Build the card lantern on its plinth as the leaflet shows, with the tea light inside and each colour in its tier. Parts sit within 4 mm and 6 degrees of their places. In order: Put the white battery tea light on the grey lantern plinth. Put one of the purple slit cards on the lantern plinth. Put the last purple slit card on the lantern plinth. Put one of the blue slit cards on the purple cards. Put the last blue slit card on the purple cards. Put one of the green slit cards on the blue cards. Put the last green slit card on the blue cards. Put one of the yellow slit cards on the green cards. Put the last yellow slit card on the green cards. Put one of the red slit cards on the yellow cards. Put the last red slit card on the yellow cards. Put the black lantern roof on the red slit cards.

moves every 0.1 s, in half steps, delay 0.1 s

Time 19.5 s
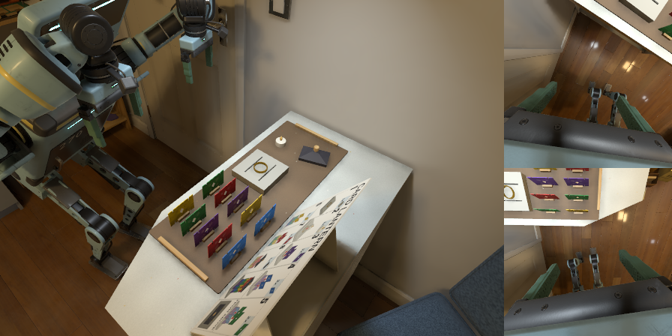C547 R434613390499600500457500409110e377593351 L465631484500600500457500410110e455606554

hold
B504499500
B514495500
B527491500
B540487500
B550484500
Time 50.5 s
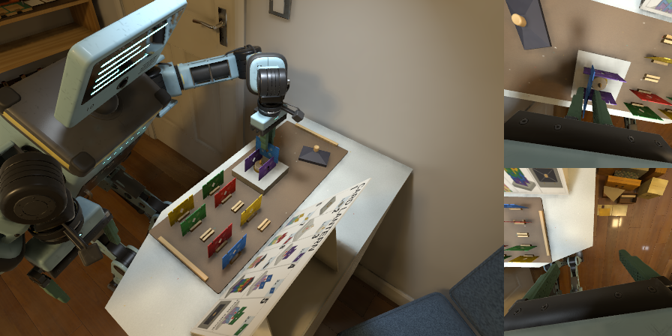C547 R436632318499600500457500410110e373613291 L519657431500600500433500425017e505628502

L491448469500530500500
L488462453500534500500
L485476439500536500500
L481490433500536500500
L481500433500536500500
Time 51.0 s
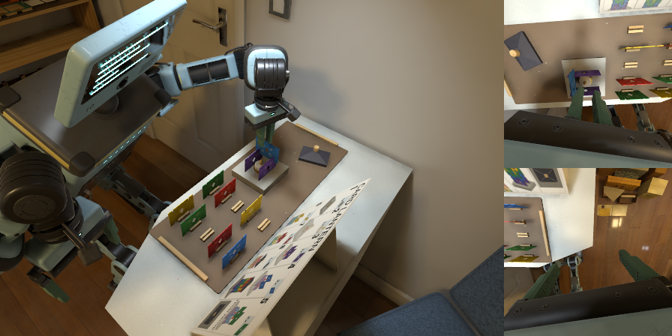C547 R436632318499600500457500410110e373613291 L517648420500600500415500447017e506623491

L481508433500536500500
L484510434500536500500e496496440
L484514434500536500500e495496442
L482516434500534500500
L482520434500534500500
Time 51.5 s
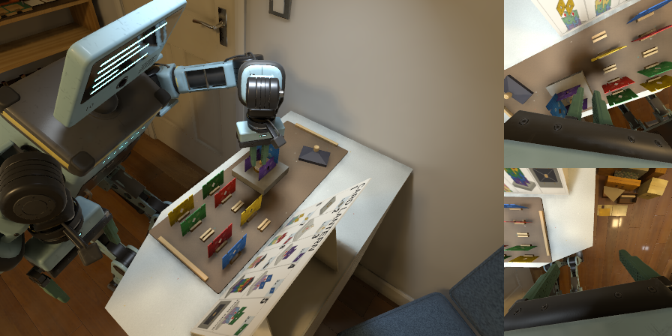C547 R436632318499600500457500410110e373613291 L511651399500600501402500482017e505622471

L482520434498536501500
L482520436497536499500
L482520436499534498500
L482522436500534500500
L484524436500536500500
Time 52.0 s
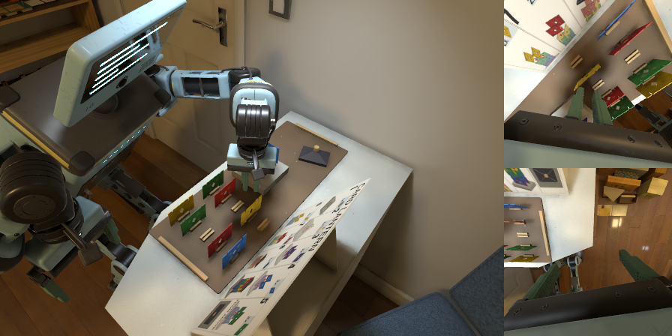C547 R436632318499600500457500410110e373613291 L507657381500600500401500516017e501625454

L484526436500536500500e475504445
L482524436498534501500e473502446
L483524438497536499500
L483524438499536498500
L484524440500532500500
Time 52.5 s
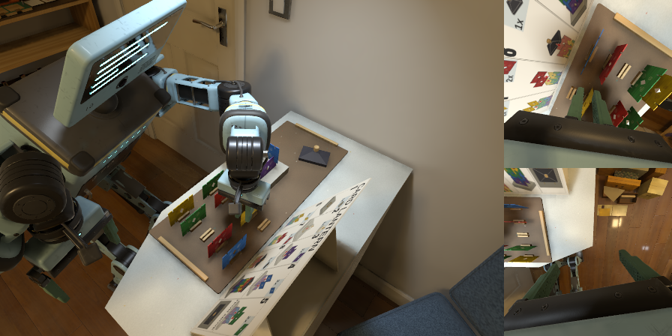C547 R436632318499600500457500410110e373613291 L502664364500600500413500549017e493627438

L486520446500530500500
L489516462499522498500
L493510475497514499500
L498504488
L499500496500502500500
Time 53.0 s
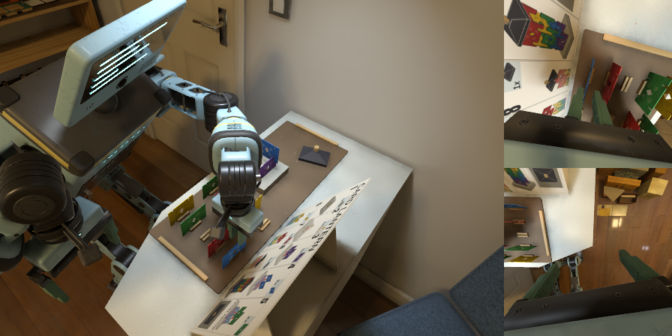C547 R436633318499600500457500410110e373613291 L500667354500600500423500564017e486628428

hold
hold
L501500502
hold
hold
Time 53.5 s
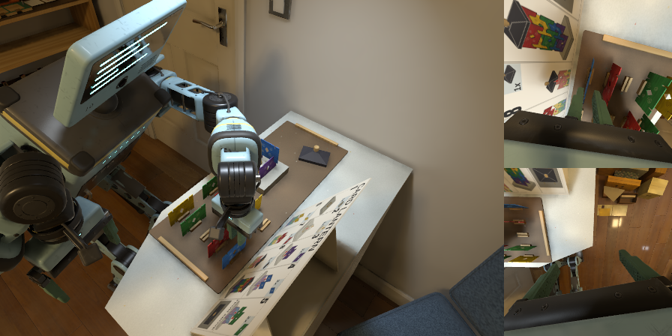C547 R436633318499600500457500410110e373613291 L500667354500600500423500564017e486628428

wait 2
L500520500
L500538500
L500540500
L500532500
L501518502
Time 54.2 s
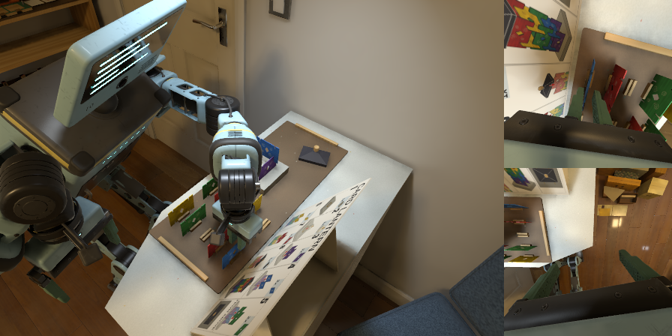C547 R436633318499600500457500410110e373613291 L500673354500600500423500564017e487632429

hold
L500500500
L500500500500500500483
hold
L500500500
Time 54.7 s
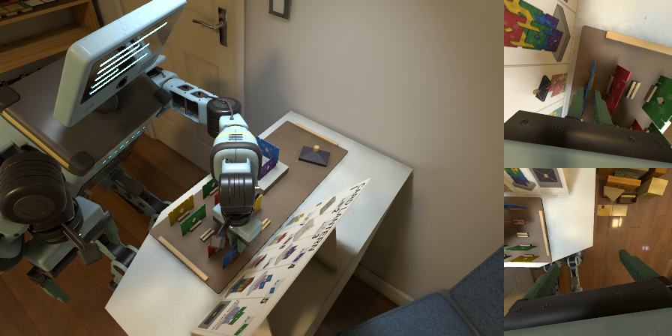C547 R436632318499600500457500410110e373613291 L500676354500600500423500564005e488633429

hold
L500496500
L500480500
L500462500500498500500
L499454504500488500500
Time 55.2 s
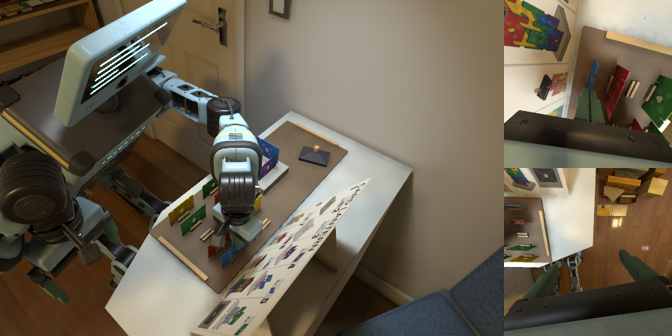C547 R436633318499600500457500410110e373613291 L500673355500600500423500563001e487631429

L502452512500476500500
L505452526500468500500
L507452538500464500500
L507460546500462500500e528474545
L507464551500464500500e531464553
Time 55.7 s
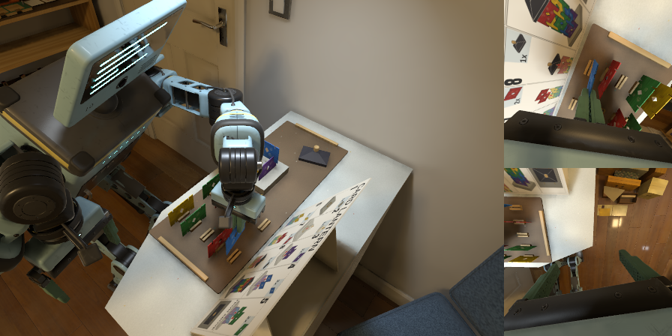C547 R436633318499600500457500410110e373613291 L501660361500600500409500541001e491624436

L506470555500464500500e527458559
L507476557501464502500e525466559
L508480559501464502500
L510482560500462500500
L509486563501462502500
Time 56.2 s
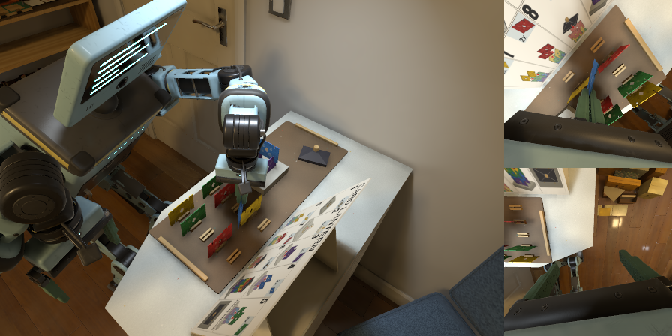C547 R436632318499600500457500410110e373613291 L502653377500600500400500507001e499617453

L509488563501464502500
L508492561500464500500
L508494561502464499500e513492557
L509496563503464501500e511494557
L511498562501464502500e511500562
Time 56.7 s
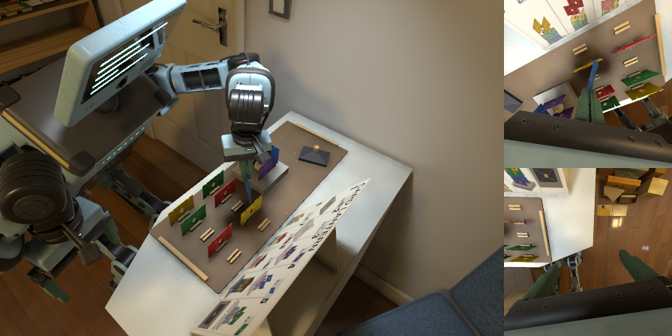C547 R436632318499600500457500410110e373613291 L505650394501600500404501472001e503616469

L511502562500464500500e509502563
L509504563500462500500e506502561
L507506563501462502500e504502560
L508506561501464502500
L509508558500466500500
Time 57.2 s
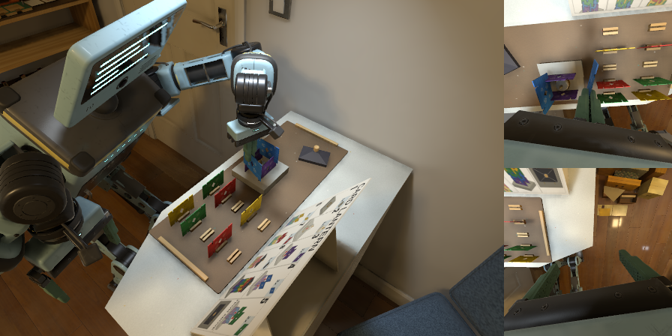C547 R436632318499600500457500410110e373613291 L507651411500600500420500440001e505617487

L508510554500468500500
L507508544500474500500
L503506528502484499500
L503502514503492501500
L501500504
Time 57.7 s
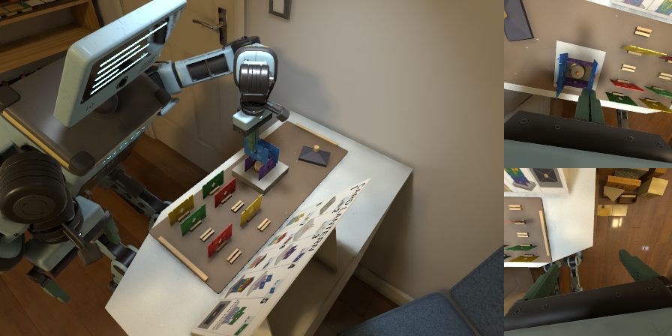C547 R436632318499600500457500410110e373613291 L508653423500600500436500423001e504619496

L500500500500500500500
hold
hold
L500504500
L502510499
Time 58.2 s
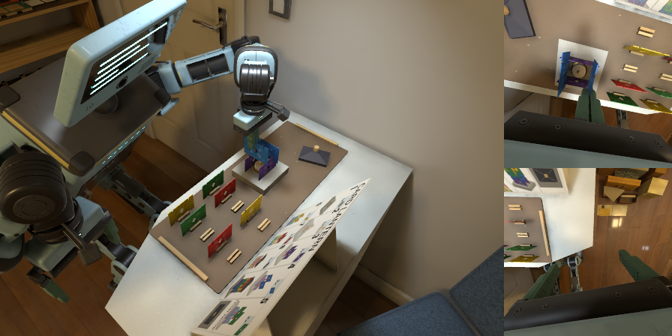C547 R436632318499600500457500410110e373613291 L508653423500600500437500423001e504619496

L502512499
L500510500
L500510500
L500510500
L500510500
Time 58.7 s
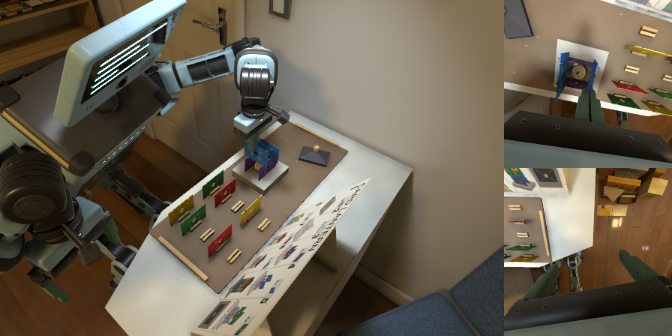C547 R436632318499600500457500410110e373613291 L509656423500600500437500423001e504621497

L500510500
L500512500
L500512500
L500510500
L500510500
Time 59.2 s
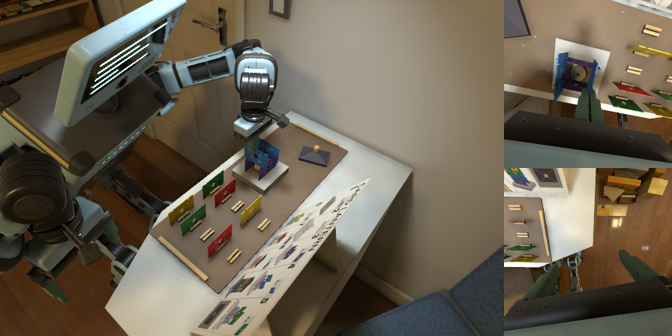C547 R436632318499600500457500410110e373613291 L509659423500600500437500423001e505622497

L500510500
L500510500
L500510500
L500510500
hold
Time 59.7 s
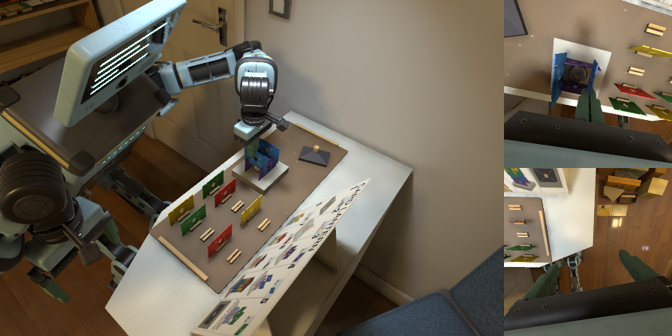C547 R436632318499600500457500410110e373613291 L509662423500600500436500423001e505624498

hold
L500502500498500501516
hold
L500502500
hold
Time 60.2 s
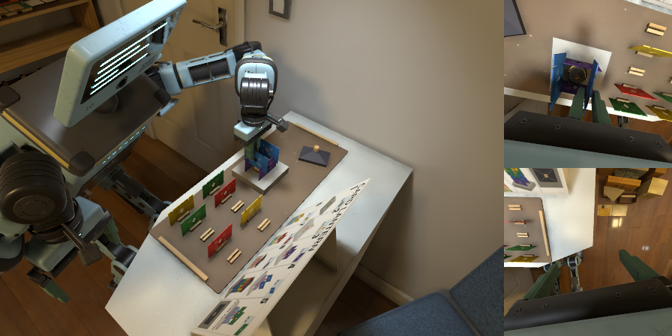C547 R436633318499600500457500410110e373613291 L509662423500600499436499423017e505624498

L500492500500502500500e497488499
L500474500500504500500
L497456497500510500500
L493450492500522500500
L486452484502532499500
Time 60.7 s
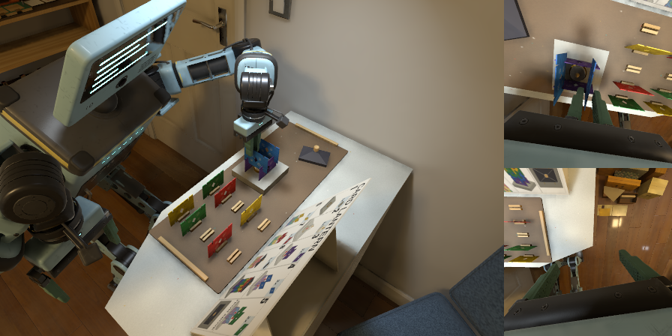C547 R436632318499600500457500410110e372613291 L508656422500600499432499427017e504620496

L478462474502536499500
L471474466500536500500
L465486461500536500500
L464498457500536500500e498488458
L464506457500536500500e498492458
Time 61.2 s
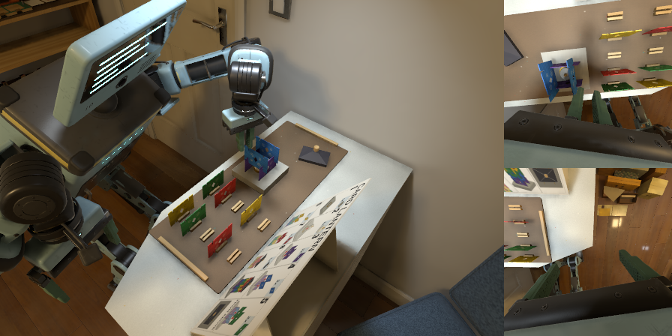C547 R436633318499600500457500410110e373613291 L501648414500600500411500454017e504616486

L464510457500536500500
L464514457498534501500
L464516457498534501500
L465518459500536500500
L467520460500536500500
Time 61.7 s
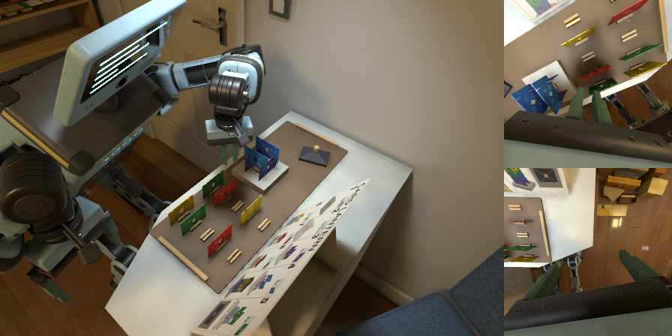C547 R436632318499600500457500410110e373613291 L491652402500600500401500486017e504618473

L467522460500536500500
L467522460500536500500
L465522459500536500500
L465524461498534501500e492510458
L467526460498534501500e493510460
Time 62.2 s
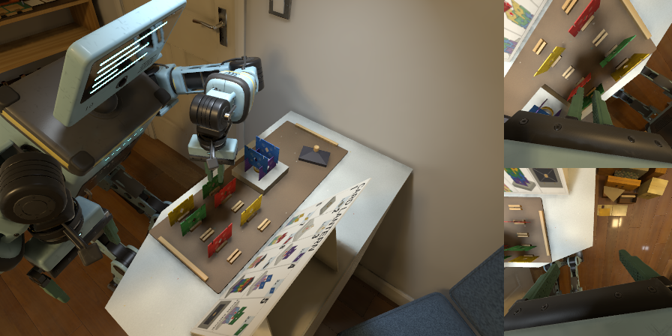C547 R436632318499600500457500410110e373613291 L483657392500600500402500517017e503620463

L468524462500536500500e488508460
L467526460500536500500
L468524462500534500500
L469524464500532500500
L474520469500530500500
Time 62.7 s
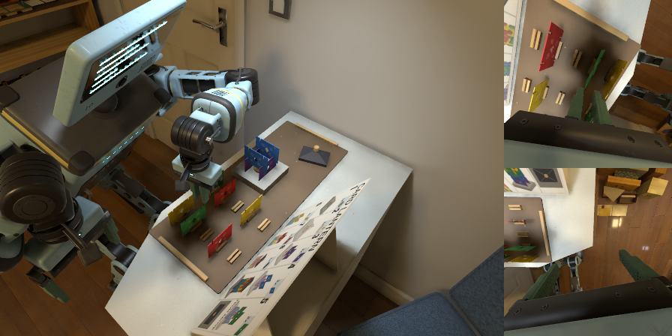C547 R436632318499600500457500410110e372613291 L473665380499600500414499552017e499624449

L480516477500522500500
L487510486498514501500
hold
L499500498
hold
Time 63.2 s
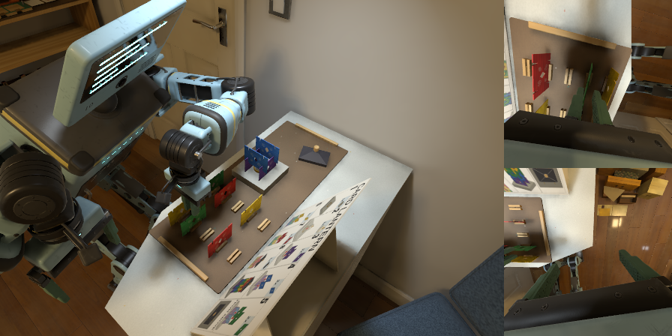C547 R436633318499600500457500410110e372613291 L469668375499600500423499564017e498626446

hold
hold
R500494500 L500502500
R498488501e499490503 Le498490501
R498480501e497480503 Le497486503
R500474500e499474503 Le497486503
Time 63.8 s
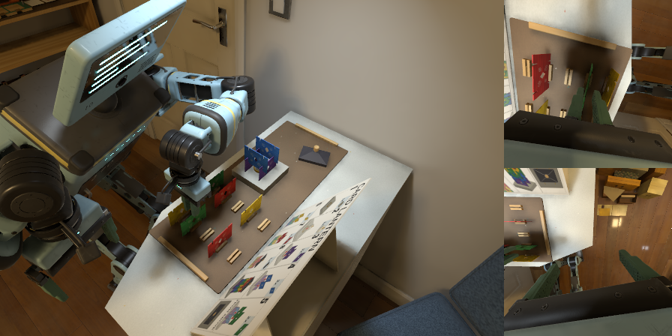C547 R435630318499600500457500410110e372611291 L470668375499600500423500564017e497624446

R500470500e499470503 Le497486503
R500470500e497466503 Le497484503
R500464500e497462503 Le497482503
R500462500e499460503 Le497482503
R500460500e499460503 Le495480504
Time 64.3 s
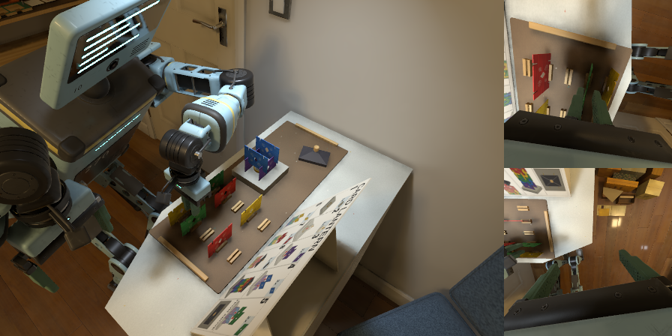C547 R435620318499600500457500410110e372601292 L469667375499600500423500564017e496620447

R500460500e498460505 Le496480501
R502462499e499462504 Le496482501
R500462500e499462503 L500500500e496480501
R500466500e497464503 Le496480501
R500472500e499470503 L500500500e496484501
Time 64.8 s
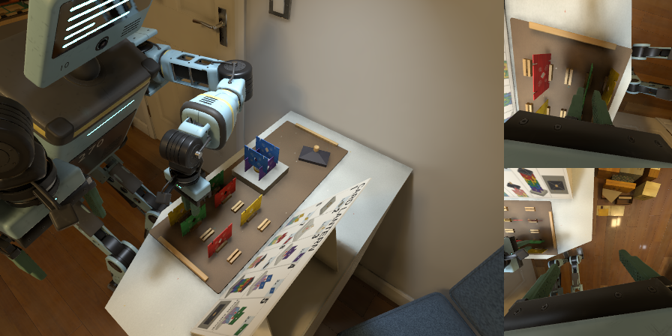C547 R435610318499600500457500409110e371590293 L469668375499600500423500564017e495614448

R502474499e501474502 Le496488501
R502480499e499478503
R500488500e498490501 L500500500
Re500496500
hold
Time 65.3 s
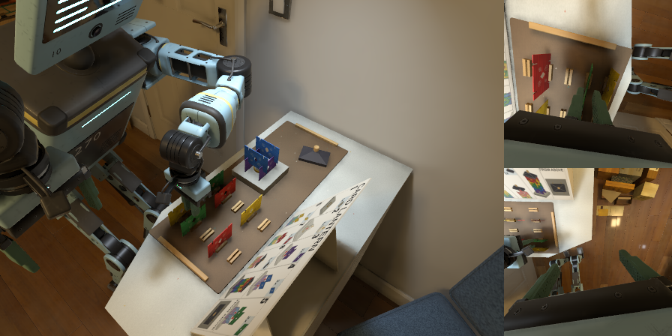C547 R436605318499600500457500410110e371586293 L469668375499600500423499564017e495612448

hold
L500502500
L500518500
L498534501501500497500
L498536501
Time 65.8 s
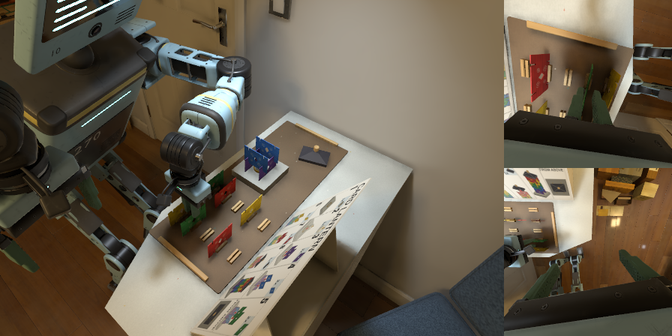C547 R436605318499600500457500410110e371586293 L469672375500600500423500564017e495614448

L500530500
L500518500
hold
hold
L500498500500500500483
hold
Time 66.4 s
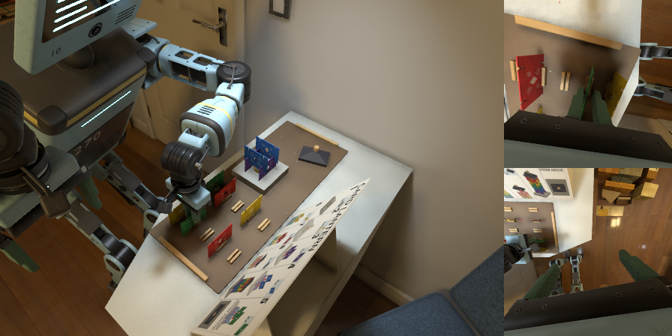C547 R436605318499600500457500410110e371586293 L469676375500600500423500564017e494616447

hold
hold
L500496500
L500480500
L501460502
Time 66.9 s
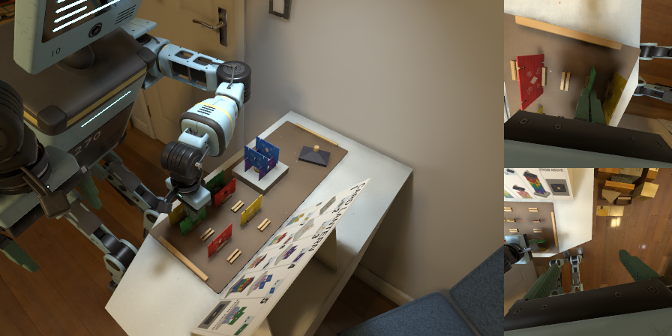C547 R436605318499600500457500410110e371586293 L469675375500600500423500564001e494615447

L506442506e503460508
L516428516e508456518
L533424529e514460535
L551428544
L563434552
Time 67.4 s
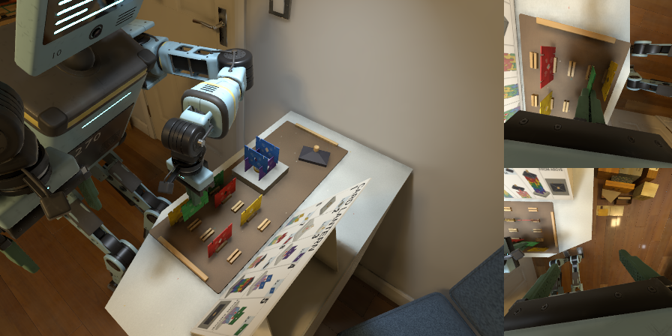C547 R436605317499600500457500410110e371586293 L475657380500600500423500564001e497605455

L567448559
L570458563
L575464563e514486571
L576472567e511488570
L578478568e508490571
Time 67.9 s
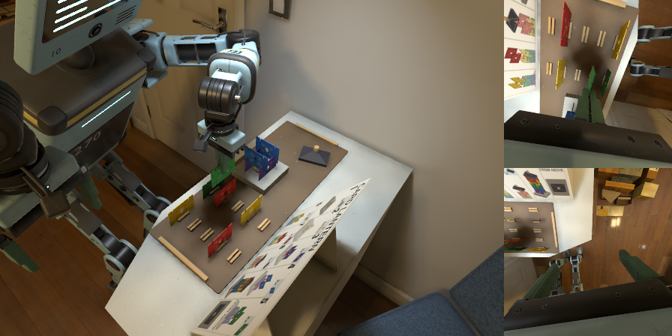C547 R436605318499600500457500410110e371585293 L494644397500600500423500564001e502601474

L578488568
L576492567
L575496565
L570504561
L554508547
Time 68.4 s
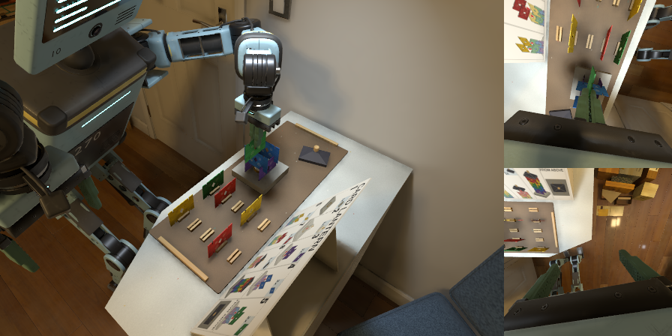C547 R436605318499600500457500410110e371586293 L514642416500600500423500564001e502603491

L536508530
L517504513
hold
L500500500
hold
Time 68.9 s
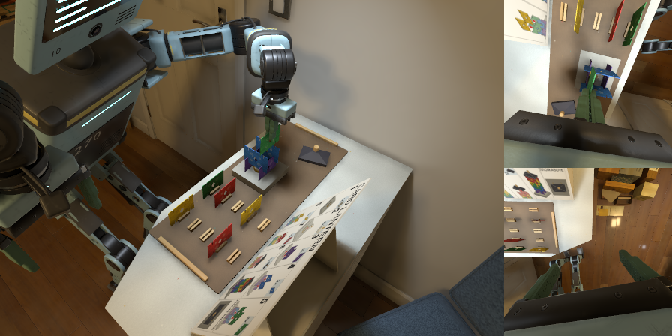C547 R436605318499600500457500410110e371586293 L521643422500600500423500564001e502604494

hold
L500504500500498500500
L500508500500496500500e499496504
L500512500
L500510500
L501512502
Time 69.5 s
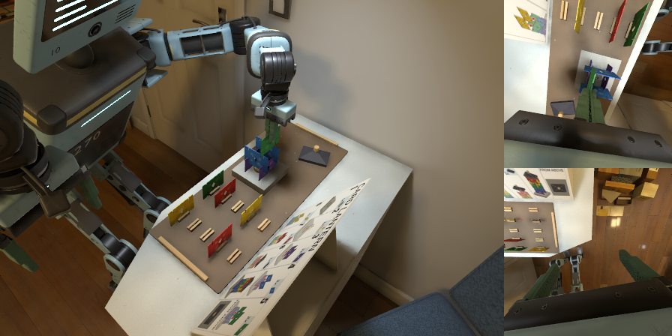C547 R436605318499600500457500410110e371586293 L521645422500600500422500562001e502604495

L500510500
L500512500
L500512500
L500510500
L500510500
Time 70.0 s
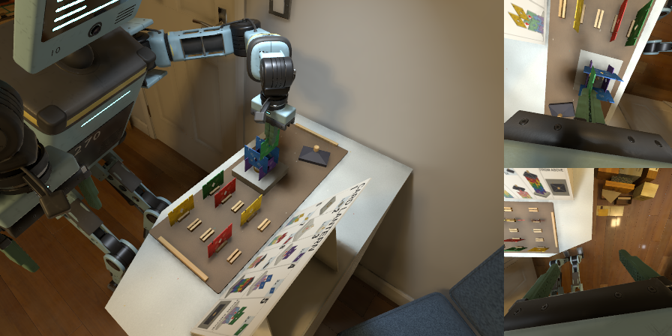C547 R436605318499600500457500410110e371586293 L521648422500600500422500562001e502605495

L500512500
L500512500
L500510500
L500510500
L500510500
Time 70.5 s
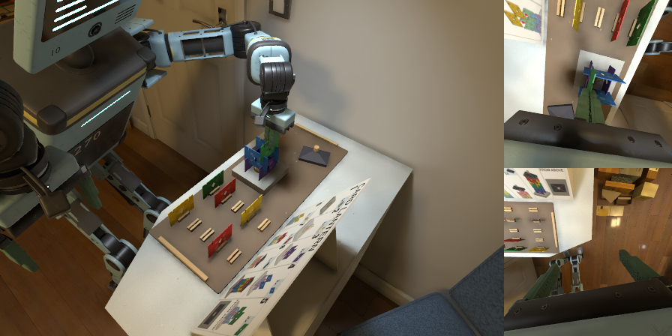C547 R436605318499600500457500410110e371586293 L521651422500600500422500562001e503607495

L500508500
L500506500
hold
hold
R502500499 L500502500500500500516
hold
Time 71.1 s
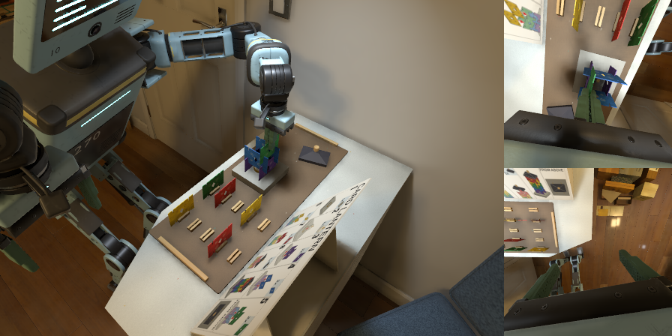C547 R436605318499600500457500410110e371586293 L521652422500600500422500562004e503607495

hold
hold
L500488500
L498464501
L488450496
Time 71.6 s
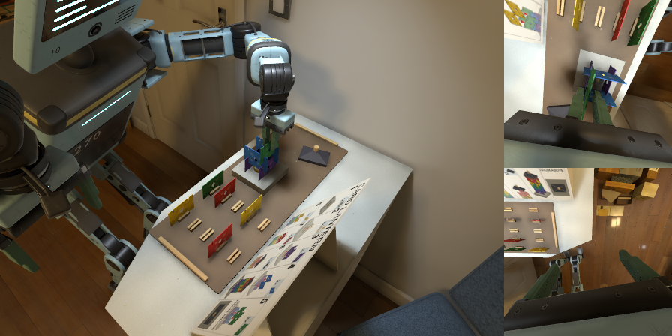C547 R436605318499600500457500410110e371585293 L521649422500600500422500562017e503606495

L473452490
L452472483e499480490
L430498475e502492487
L418526471500502500500e502504482
L416546472
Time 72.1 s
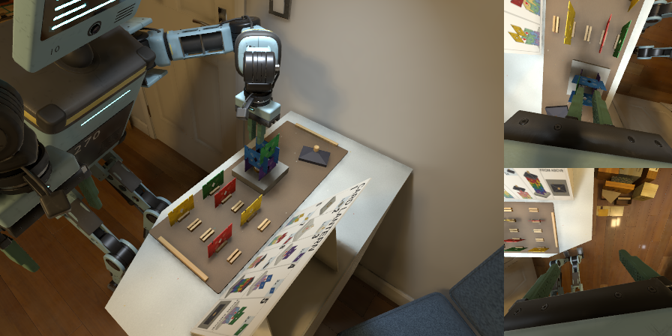C547 R436605318499600500457500410110e371586293 L506645416501600500422500563017e503603492

L421552472
L423562474
L428564476
L435562476499502503500
L447554480
